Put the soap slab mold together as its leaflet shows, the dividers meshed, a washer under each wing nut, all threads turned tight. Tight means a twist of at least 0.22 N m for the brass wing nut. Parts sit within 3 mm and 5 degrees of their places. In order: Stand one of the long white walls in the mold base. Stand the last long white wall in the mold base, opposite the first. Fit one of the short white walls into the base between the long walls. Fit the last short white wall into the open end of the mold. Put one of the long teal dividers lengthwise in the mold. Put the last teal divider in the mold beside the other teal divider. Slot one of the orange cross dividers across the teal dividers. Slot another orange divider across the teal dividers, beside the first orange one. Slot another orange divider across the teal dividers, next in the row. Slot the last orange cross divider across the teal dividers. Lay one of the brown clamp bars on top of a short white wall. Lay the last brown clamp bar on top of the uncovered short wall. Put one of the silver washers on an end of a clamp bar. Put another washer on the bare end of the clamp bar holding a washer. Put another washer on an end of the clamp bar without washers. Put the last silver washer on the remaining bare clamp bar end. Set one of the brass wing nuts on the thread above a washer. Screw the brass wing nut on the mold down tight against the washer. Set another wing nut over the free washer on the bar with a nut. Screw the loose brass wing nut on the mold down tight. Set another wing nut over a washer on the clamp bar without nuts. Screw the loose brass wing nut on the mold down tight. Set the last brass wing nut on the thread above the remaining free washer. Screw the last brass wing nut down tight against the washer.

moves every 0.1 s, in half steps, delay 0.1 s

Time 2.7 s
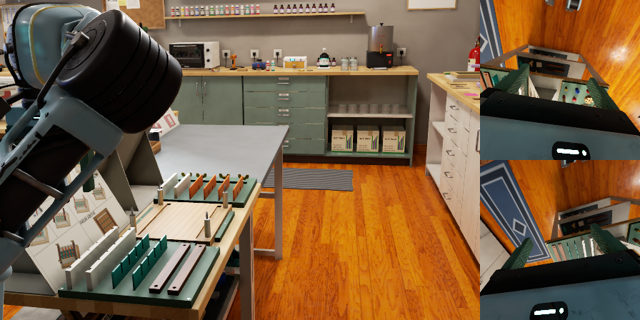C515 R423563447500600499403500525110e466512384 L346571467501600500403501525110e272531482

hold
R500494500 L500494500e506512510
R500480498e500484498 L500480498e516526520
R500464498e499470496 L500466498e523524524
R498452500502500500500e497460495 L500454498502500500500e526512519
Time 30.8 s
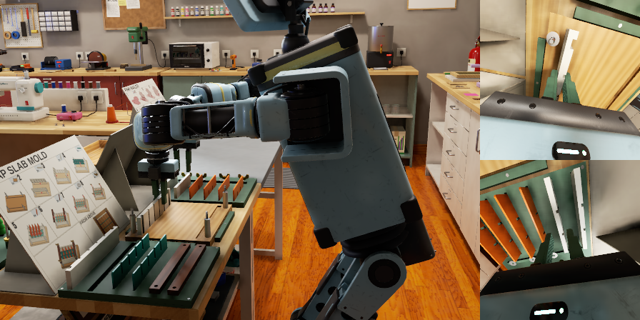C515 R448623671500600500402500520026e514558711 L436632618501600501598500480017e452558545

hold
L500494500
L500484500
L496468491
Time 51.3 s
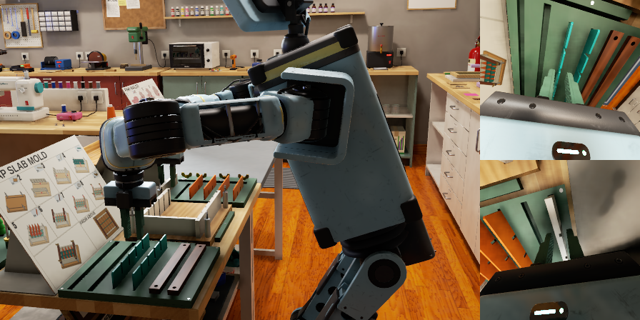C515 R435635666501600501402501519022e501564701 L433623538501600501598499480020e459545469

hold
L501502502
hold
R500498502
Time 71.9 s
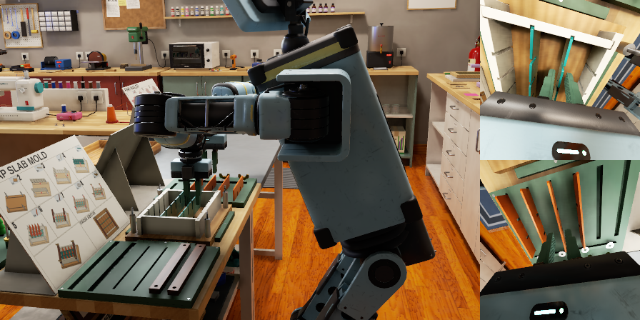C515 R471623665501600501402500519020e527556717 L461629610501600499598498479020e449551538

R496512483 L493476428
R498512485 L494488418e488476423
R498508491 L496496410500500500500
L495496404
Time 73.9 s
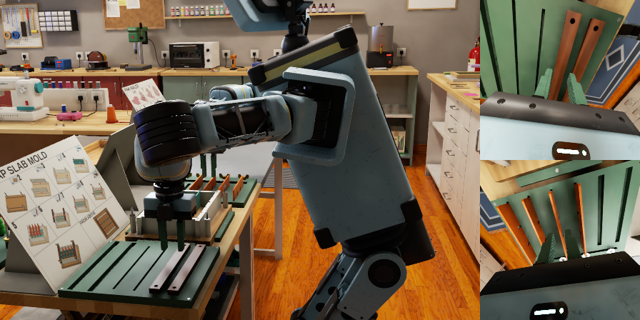C515 R470625662500600501402500519020e524558715 L456629530500600501598500480030e466545459

hold
R500508500
R500520500
R500534500
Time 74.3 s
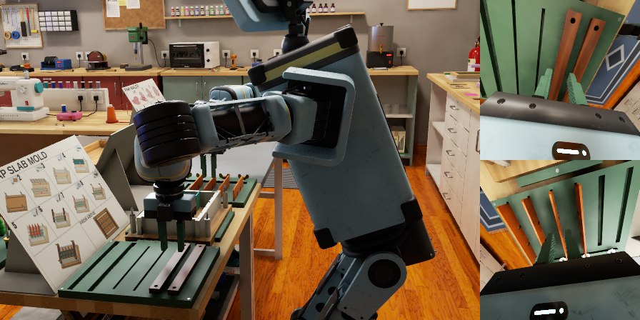C515 R470626661501600501402500519020e524558715 L456629530500600501598500480030e466545460

R500544500
R500538500
R500526500500500500480
R502512500
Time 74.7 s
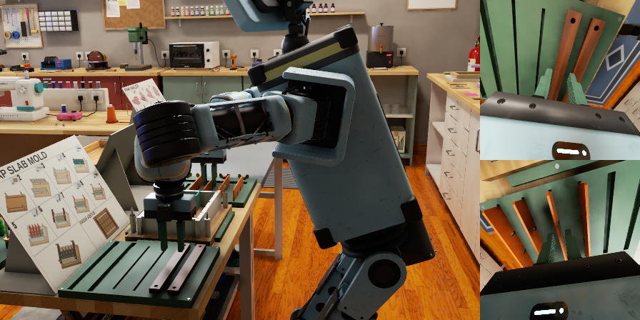C515 R470634661501600501402501519020e523562714 L456629530500600501598500480030e466545460

hold
R500500500
R500498500
R500488500
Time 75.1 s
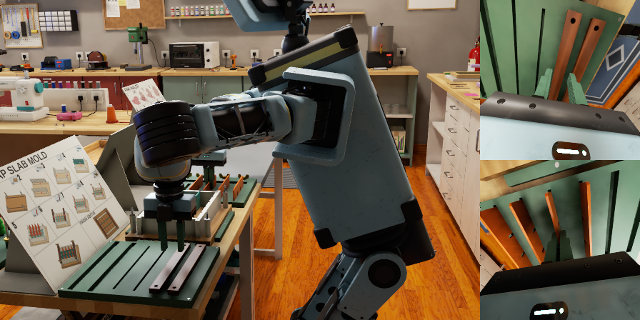C515 R470636661501600501402501519003e523562714 L456629530500600501598500480030e466545460

R500472500
R499452496500498500500
R497436489500492500500e493472502
R493436471500482500500e477472494
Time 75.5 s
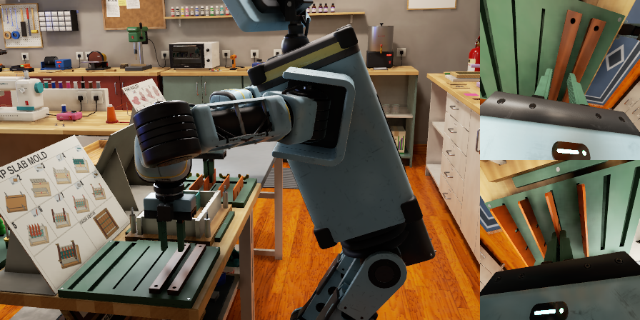C515 R470628661500600501402500517003e524560715 L456629530500600501598500480030e466545460

R489448452500472500500
R483466434500462500500
R481484421500454498500
R476488407500446500500
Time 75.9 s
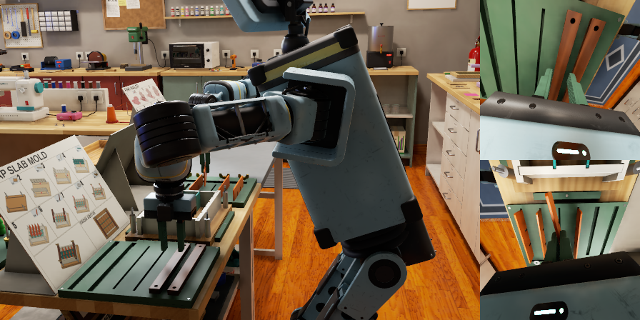C515 R467618649500600501400500493003e516556712 L456629530500600501598500480030e466545460

R475488401500442500500
R476488397498440500500e418494432
R474488397498440500500
R474488397500440500500
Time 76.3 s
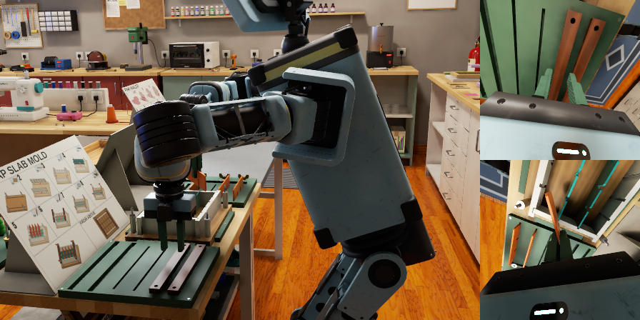C515 R462615627501600501413501451003e497556699 L456629530500600501598500480030e466545460

R476490399500440500500
R476490399498440501500
R478490400498442501500
R479490410498448500500
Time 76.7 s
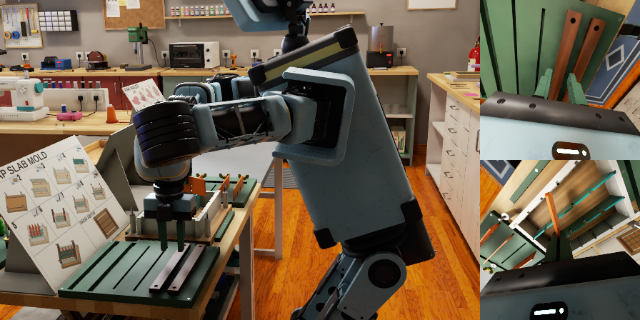C515 R456613605500600501444501417003e482556681 L456629530501600501598500480030e466545460

R482494425500456500500
R485506436500462502500
R486518447500468502500
R492524465498478500500
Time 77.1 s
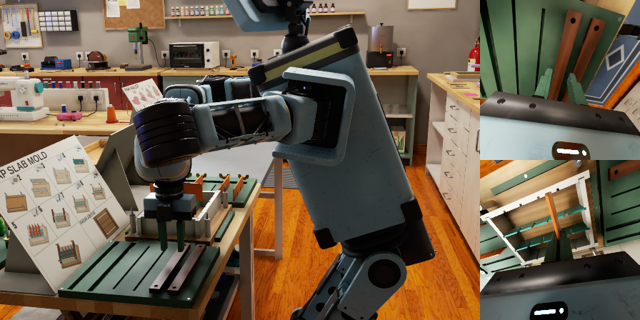C515 R452613589500600501474501403003e475555664 L456629530500600501598500480030e466545460

R496524483498490500500
R499516496
hold
hold
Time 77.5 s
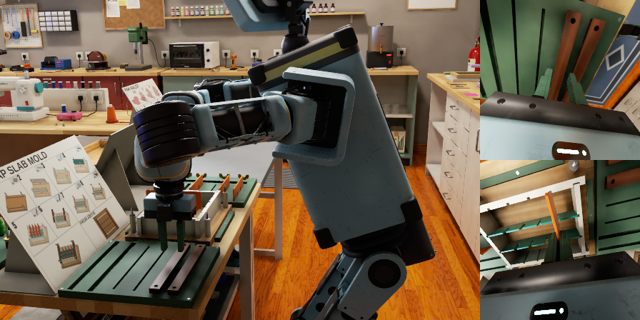C515 R452617585500600501481501402003e474558659 L456629530500600501598500480030e466545460

hold
R500506500502500500500
R500510502
R500512502
R500510500500500502500
